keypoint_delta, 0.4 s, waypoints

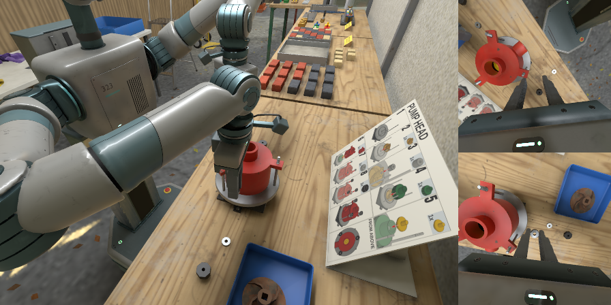R 3 437 357, -1 100 1, -28 0 -96, 23. L 11 384 596, 1 100 0, -63 1 78, 43. Base. Camera 586, -2 67 75, 100 2 0

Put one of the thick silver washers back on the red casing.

R593457573496499478508499520 L478583584498500501499501502 B500500500
